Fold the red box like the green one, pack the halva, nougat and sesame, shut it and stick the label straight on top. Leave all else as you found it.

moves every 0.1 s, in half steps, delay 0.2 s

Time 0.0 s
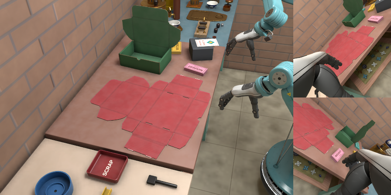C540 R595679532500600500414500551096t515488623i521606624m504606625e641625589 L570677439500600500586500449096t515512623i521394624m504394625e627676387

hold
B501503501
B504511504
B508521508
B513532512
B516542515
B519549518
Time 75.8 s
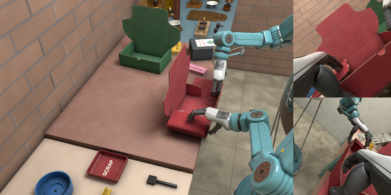C540 R564700496500600500466500406049t516514624i521577625m504579625e636663540 L539698444456584530577553464078t515499625i521406626m504405625e565654350

R446500477500510500500t498501500i500501501 Li501507500
R442500463500524500500i501502500 Lm500525499
R450500449500532500500t498502499
R462500439500536500500e487522452
R480502437500538500500
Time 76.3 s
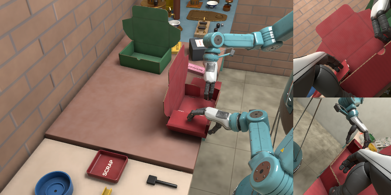C540 R554700492500600500468500405051t516513625i521579625m504579625e625663536 L538698444456584530577553464077t515499625i521407625m504406625e565654350

R496504444500540500500 Lm499525499
R513506452500536500500t500503500 Li500507501m499525498
R523504460500530500500 Lm499526498
R516504476500518500500
R502500496498506501500t501501500
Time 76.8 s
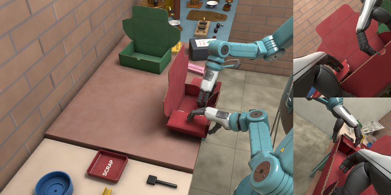C540 R551700478500600500439500421051t513514624i521579625m504579625e626669526 L538698444456584530577553464077t515499625i521407625m504406625e565654350

R482490528487496510500t502501500 Lm500526498
R471480555478492518500
R479470562476492519500t502500500
R496466554482494516500t501499500
R506464548485496514500 Lm500527498
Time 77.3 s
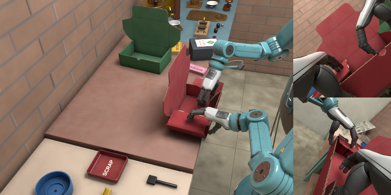C540 R550698480494600492436490424049t514516624i521579625m504579625e631669528 L538698444456584530577553464076t515499625i521408625m504406625e565654350

R506468544486496511500t500499500
R502480529
hold
R497500502500500500500
R497502499
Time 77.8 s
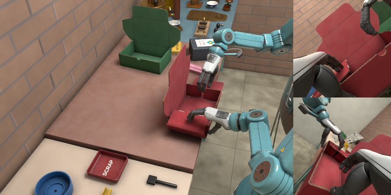C540 R550690490483596479441473424049t515515624i521579625m504579625e637666536 L538698444456584530577553464076t515499625i521408625m504407625e565654350

Lt500500499
Li501506501m500527497
Rt500501500i500499500m500499500
R515508524496498505500t500503500 Lm500528497
R541518559492498514500t500501500 Lt500500501
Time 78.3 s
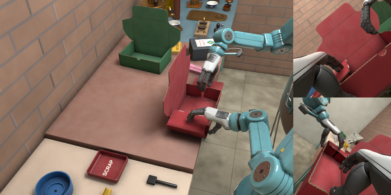C540 R550689491483596479441473424050t515515624i521579625m504579625e637666536 L538698444456584530577553464076t515499624i521408625m504407625e565654350

R558526584489498521500t500502500i500499500m500499500e600492526
R561528589489496523500t501508499i500495500m500497500
R559528588489496523500t500499500i500499500m500499500 Lt500499500i500505500
R559526588489496523500t500498500
R560530587489496523500
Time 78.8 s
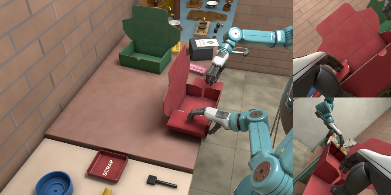C540 R562694507469591471448458425041t515520624i521576625m504577625e655665540 L538698444456584530577553464077t515499625i521408626m504407625e565654350

R559534586490496522500
R545554566489496521500 Li500505501
R527580537491496520500
R499580491494498513500 Lt500499500
R475556452 Lm499529497
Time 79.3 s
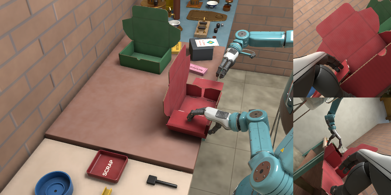C540 R576704527453579461461441429046t515517624i521578625m504577625e668663539 L538698444456584530577553464076t515499624i521408625m504407625e565654350

R471508445
R481464465 Li500505501
R489428478
R489408478
R483404468 Li501504500
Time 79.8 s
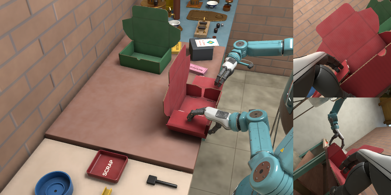C540 R572709519450576460463439430047t515516624i521578625m504577625e665668532 L538698444456584530577553464076t515499624i521408626m504407625e565654350

R477408455
R471420445499502503500 Lt500498500m501529497
R466432436502504508500t500502500
R461448432504508510500
R457460430505510511500t500503500
